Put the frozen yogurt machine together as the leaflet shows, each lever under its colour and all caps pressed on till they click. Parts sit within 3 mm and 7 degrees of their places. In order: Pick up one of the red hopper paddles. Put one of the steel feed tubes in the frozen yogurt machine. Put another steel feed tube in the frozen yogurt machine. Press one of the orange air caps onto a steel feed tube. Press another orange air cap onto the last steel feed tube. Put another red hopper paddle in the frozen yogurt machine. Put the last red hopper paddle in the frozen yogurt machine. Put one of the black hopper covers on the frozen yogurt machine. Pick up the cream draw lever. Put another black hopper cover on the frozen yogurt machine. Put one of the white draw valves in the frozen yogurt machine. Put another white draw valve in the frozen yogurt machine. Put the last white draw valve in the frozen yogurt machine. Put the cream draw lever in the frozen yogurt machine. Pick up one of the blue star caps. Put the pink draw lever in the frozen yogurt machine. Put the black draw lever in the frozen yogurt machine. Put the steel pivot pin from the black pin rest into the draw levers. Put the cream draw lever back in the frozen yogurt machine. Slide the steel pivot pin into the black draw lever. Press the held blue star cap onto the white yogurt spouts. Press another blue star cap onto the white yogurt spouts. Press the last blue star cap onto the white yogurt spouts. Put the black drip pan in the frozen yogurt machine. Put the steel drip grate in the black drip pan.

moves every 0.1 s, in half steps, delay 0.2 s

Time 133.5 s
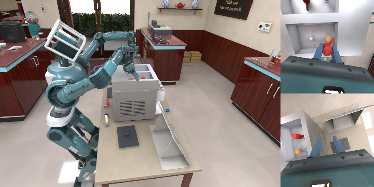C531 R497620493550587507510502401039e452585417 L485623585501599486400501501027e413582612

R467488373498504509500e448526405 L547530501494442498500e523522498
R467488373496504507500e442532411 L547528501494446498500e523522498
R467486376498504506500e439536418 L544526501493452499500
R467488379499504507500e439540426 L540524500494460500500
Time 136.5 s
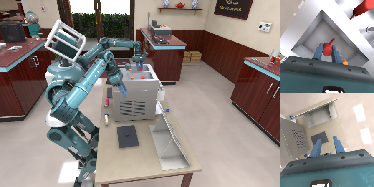C531 R483613437542591502505500400039e426601380 L503642583513598482421500439027e423592612

L499512502
L499512502
L499512502
L499510502
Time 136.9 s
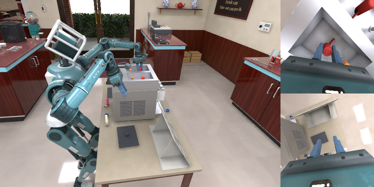C531 R483613437542591502505500400039e426601380 L503645583513598482421500439027e423593612

L499510502
L499508502
hold
hold
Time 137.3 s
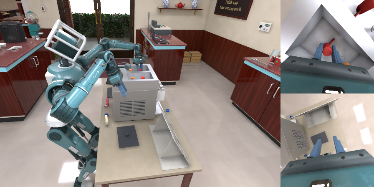C531 R483613437542591502505500400039e426601380 L503647583513598482421500439027e423594613

L499502502
L499500502
hold
L499500502500500500514
L499500502500500500512
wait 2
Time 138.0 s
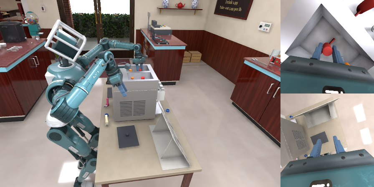C531 R483613437542591502505500400039e426601380 L503647584513598483421500439039e423594613

L501496498
L500484500
L500470500
L503454508
L507442522500502500500
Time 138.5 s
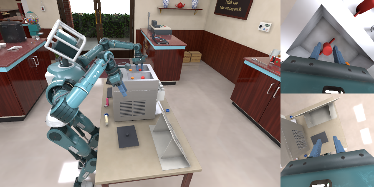C531 R483613437542591502505500400039e426601380 L503645584513598483421500439039e423593612

L506438551500504500500e502484489
L501444575502508501500e502490491
L488466593503510500500e489500509
L472498600503510500509e476512527
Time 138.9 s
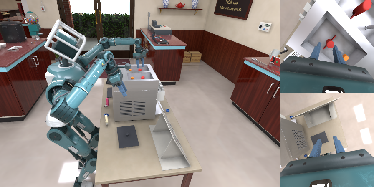C531 R483613437542591502505500400039e426601380 L504632592513598482420500440039e423590610

L456528600503510500500e459522544
L446552590502512501500e450530552
L440568578502512501500e443534554
L437578570503514503500e440548554
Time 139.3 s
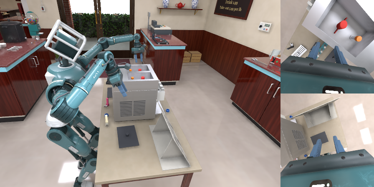C531 R483613437542591502505500400039e426601380 L497633613511598483415501447048e415594619

L434584562504514501500e440556551
L434588554504514501500
L434588549502514501500
L432590542502516501500
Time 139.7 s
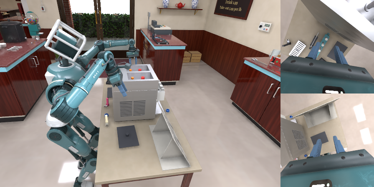C531 R483613437542591502505500400039e426601380 L483651627509598484410501456048e402606629

L430594538502516501500
L430594532503514503500
L428594528503514503500
L428594522502514501500
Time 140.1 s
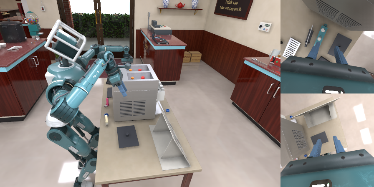C531 R483613437542591502505500400039e426601380 L468671637506599485406501467048e388616635

L427596517502512501500
L427596511502512501500
L426592502502510501500
L429586494500508500500
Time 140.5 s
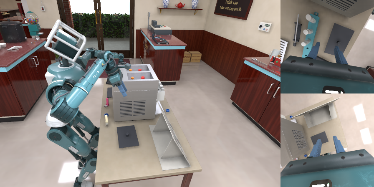C531 R483613437542591502505500400039e426601380 L454689641504599485403500476048e379623636

L438572489500508500500
L448558487502506501500
L465540486
L478524489500502500500
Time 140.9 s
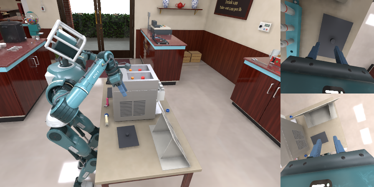C531 R483613437542591502505500400039e426601380 L438709639502599486401500484048e366629636

L488510495
hold
hold
hold
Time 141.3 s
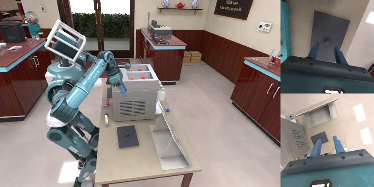C531 R483613437542591502505500400039e426601380 L433714637502599486401500485048e364629635

hold
L500514500
L500530500
L499544502
L497554500503500500500
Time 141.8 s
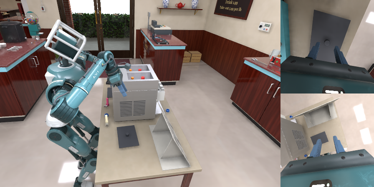C531 R483613437542591502505500400039e426601380 L433717638502599486401500485048e366629635

L499550502
L500540500
L500530500
L499524502
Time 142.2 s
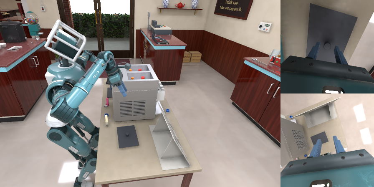C531 R483613437542591502505500400039e426601380 L433728637502599487401500485048e372628636

L499514502
hold
hold
L500498500500500500460
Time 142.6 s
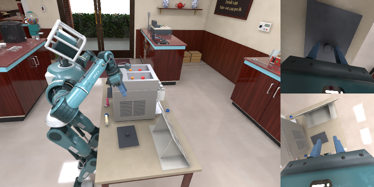C531 R483613437542591502505500400039e426601380 L433731638502599487401500485048e375628636

L500500500500500500460
L500500500500500500460
L500500500500500500466
hold
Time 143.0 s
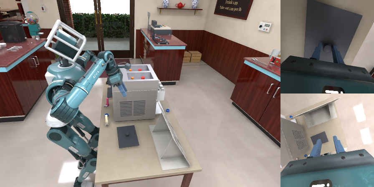C531 R483613437542591502505500400039e426601380 L433731638502599487401500485026e375628636

hold
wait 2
L501482498
L503464503
R498500499 L516450519500494500500
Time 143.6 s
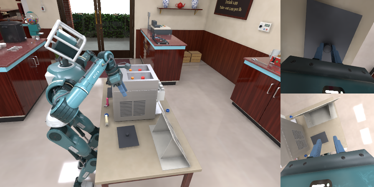C531 R483613438542591502505500400039e426601380 L433730637502599487401500485025e374628636

L530440539500488500500
L542424555502480501500
L550408562502472501500
L551396557502468501500
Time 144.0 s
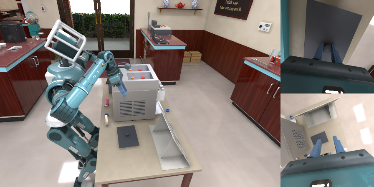C531 R483613437542591502505500400039e426601380 L439716645503599488403500476025e372627636

L549392548502464501500
L545386536502462501500
L540380524503460503500
L536376507503458503500
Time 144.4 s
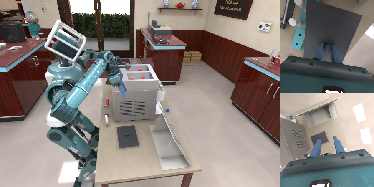C531 R483613437542591502505500400039e426601380 L449693656505599490413499451025e377625636

L531376495502456501500
L528378482501454498500
L526380467501454498500e517470496
L523382452500456500500e522464496
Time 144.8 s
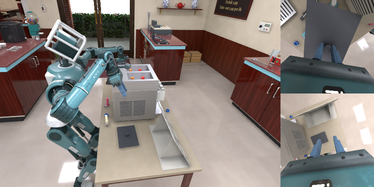C531 R483613437542591502505500400039e426601380 L455669657507600493431500428025e380622636

L520388440500456500500e521464494
L519396429500454500500
L518402421498456499500
L519410411498458499500
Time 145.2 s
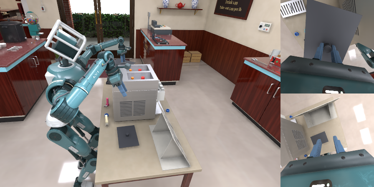C531 R483613437542591502505500400039e426601380 L460641643510599497464501407025e385613635

L521418402498460499500
L524430396498462499500e535452480
L526438390498464499500e538448475
L529450387498470499500e543452471
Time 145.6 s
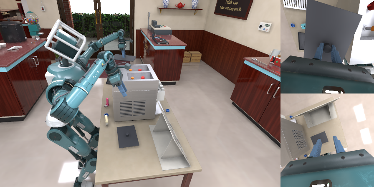C531 R483613437542591502505500400039e426601380 L465623622512599500494501400025e393604632

L533460383498474499500e549452465
L538472380498482499500e554454459
L542484381498490499500e559458453
L550496382e564464447
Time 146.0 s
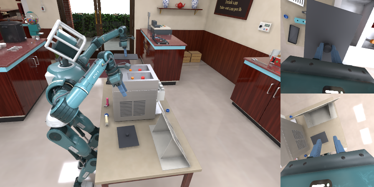C531 R483613437542591502505500400039e426601380 L471615600513599502512500401025e401595626

L554506383e567470441
L558518387e568476437
L561528389
L565536397501500498500
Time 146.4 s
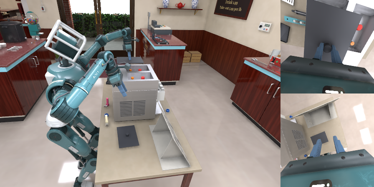C531 R483613437542591502505500400039e426601380 L483615571513599502515500401025e418586611

L566542406
L560542422
L551538438e543508444
L538526459e527506460
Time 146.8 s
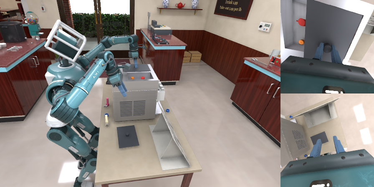C531 R483613437542591502505500400039e426601380 L497624550512599502515501401025e433587595

L524516476e517506475
L513508491
hold
hold
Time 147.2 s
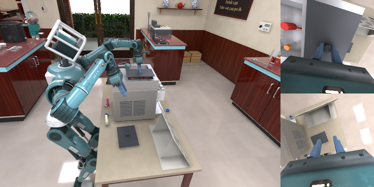C531 R483613437542591502505500400039e426601380 L502628544513599502515500401025e437587589

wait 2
L499500502
L499504502
L500508503498500499500
L500510503
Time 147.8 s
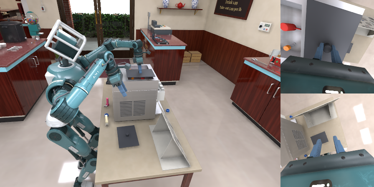C531 R483613437542591502505500400039e426601380 L502629544513599502515500401025e438588589

L500510503
L499510502
L499510502
L500510500
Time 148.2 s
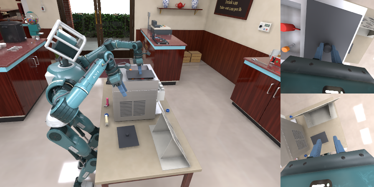C531 R483613437542591502505500400039e426601380 L502631544514599501515499401025e438589591

L500510500
L500510500
L500510500
L500510500
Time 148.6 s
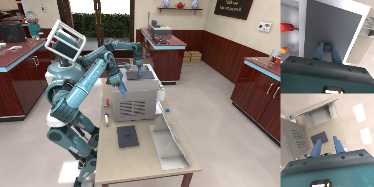C531 R483613437542591502505500400039e426601380 L502633544514599501515499401025e438590591

L500508500
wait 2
L500504500
L500502500500498500514
L500500500500498500512
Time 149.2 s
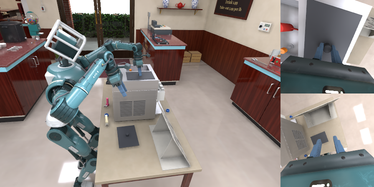C531 R483613437542591502505500400039e426601380 L502634544514599502515500401025e438590591

hold
hold
L500496500
L500484500
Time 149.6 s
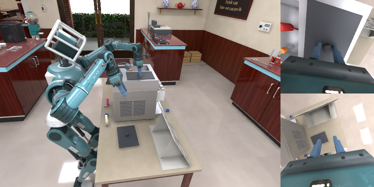C531 R483613437542591502505500400039e426601380 L502634544514599502516500401037e438590591

L496470499
L484464497
L467464495
L447478494
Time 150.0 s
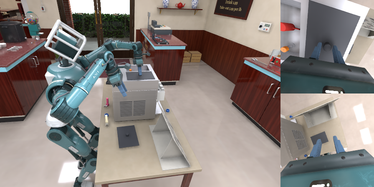C531 R483613437542591502505500400039e426601380 L502631544514599502516500401037e438589591

L436494492e470486532
L448508492e476492527
L467512495499500502500e487498518
L486510498
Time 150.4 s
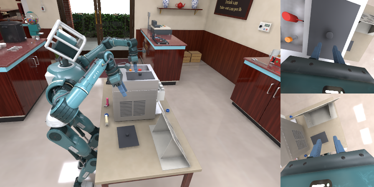C531 R483613437542591502505500400039e426601380 L490626543514599502516500401037e432585596

hold
hold
hold
B497501505
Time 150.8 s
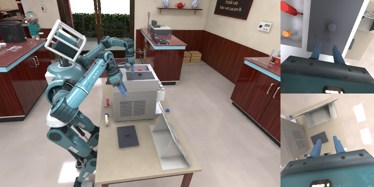C531 R483613437542591502505500400039e426601380 L487628542514599502516499401037e431586598

B490503518
B480505535
B471508550
B465509559
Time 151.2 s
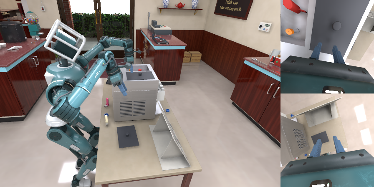C531 R482613444542591504510500401039e428601383 L481628549513599502521500402037e421586601

B464509560
B468508555
B475506543
R503502500502500501500 B485504528
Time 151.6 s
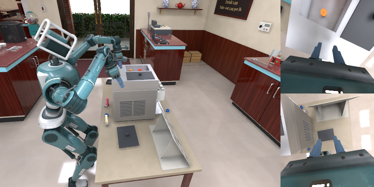C531 R475613463541591510526500403039e431601394 L458628567513599504536499407037e395586608

hold
hold
hold
hold
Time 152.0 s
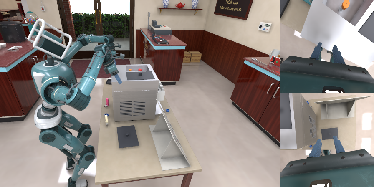C531 R472613471540591514532500405039e433601400 L447628573513599505542499409037e378586611

hold
R500500500
hold
hold
L497488492
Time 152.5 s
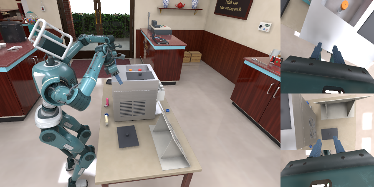C531 R472613471540591514532500405039e433601400 L448628573513599505542499409037e378586611

L491480479
L481486455
L470502434
L462528419500498500500
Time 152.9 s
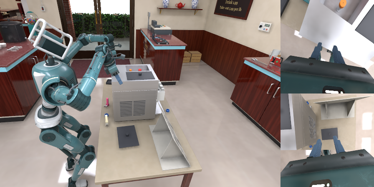C531 R472613471540591514532500405039e433601400 L446625568513599505542499409037e379584609

L457552412501498498500e511490481
L457570412501498498500
L461576416500498500500
L463584420500498500500
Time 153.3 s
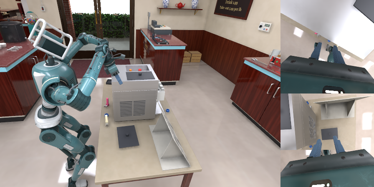C531 R472613471539591514532500405039e433601400 L437635550514599506543500410037e382582605

L468588424500498500500
L471592427500498500500e545510451
L475594431501498498500
L481598433500498497500
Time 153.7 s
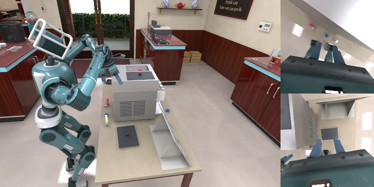C531 R472613471540591514532500405039e433601400 L429655533514599507545500411037e391584596

L486602437498498499500
L493604444500498500500
L502606449501498498500e549546428
L514606456e542552433
